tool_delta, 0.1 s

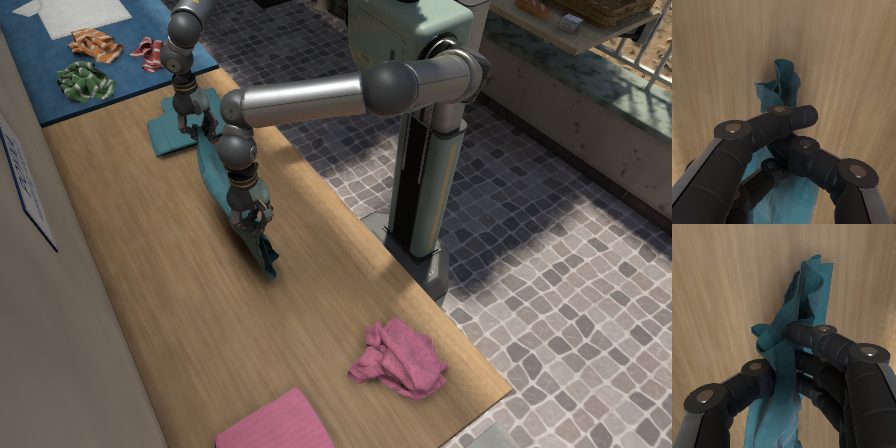R -385 843 1028, 1 100 0, 83 -1 55, 1, tips 0 -7 143, 23 11 146, 0 12 146, -23 11 146. L -197 844 695, 0 100 0, -84 0 -55, 0, tips 0 0 140, 23 14 139, 0 -15 148, -23 11 140. Base. Camera 1898, -1 77 64, 100 1 0

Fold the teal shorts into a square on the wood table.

R501492467503500500499t500511495i500500500m500485494r500500500 L501501467497500499500t500482487i500500500m500524490r500503497 B500500500
